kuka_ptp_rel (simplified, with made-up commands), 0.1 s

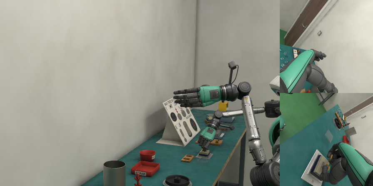R joints 91 58 -91 92 120 -53 -81, 547 -177 33, 30 8 -95, -11 99 5, 15, tips 17 25 106, 17 68 108, 7 43 74, -10 40 66, -22 39 59. L joints 26 68 39 133 39 -90 121, 440 447 468, 98 -15 -13, -15 -99 2, 96, tips 15 12 123, 21 -106 124, 4 -106 125, -13 -107 122, -28 -104 102. Torso joints 220. Base. Camera -75 1787 696, 46 -87 -16, -88 -47 1

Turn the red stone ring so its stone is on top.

R: PTP_REL {A1 -0.06, A2 0.08, A3 0.10, A4 -0.18, A5 0.13, A6 -0.18, A7 -0.25}
R: GRIP(14.0)
